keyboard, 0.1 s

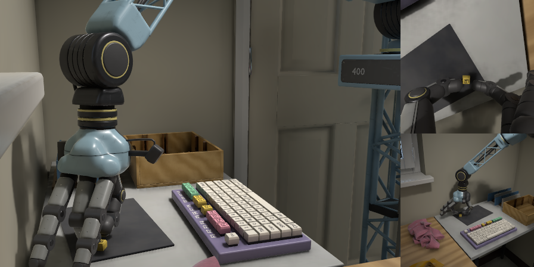R -161 282 616, -2 100 -7, -17 -7 -98, 18, tips 0 -22 158, 30 125 157, 0 19 160, -30 125 157. Base. Camera 306, 0 18 98, 100 0 0

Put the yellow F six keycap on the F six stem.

> f3
